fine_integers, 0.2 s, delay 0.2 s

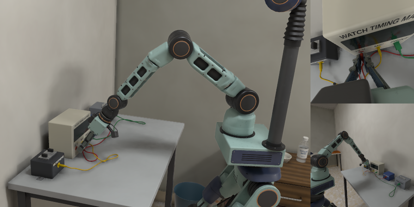R 698 -34 48, 55 -14 -83, -25 -97 0, 10. Base. Camera 451 1368 727, -4 -95 -31, -100 3 6
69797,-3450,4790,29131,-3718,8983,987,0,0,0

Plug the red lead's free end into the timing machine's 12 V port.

70826,-3738,4992,28980,-3674,9279,0,9,-3,0
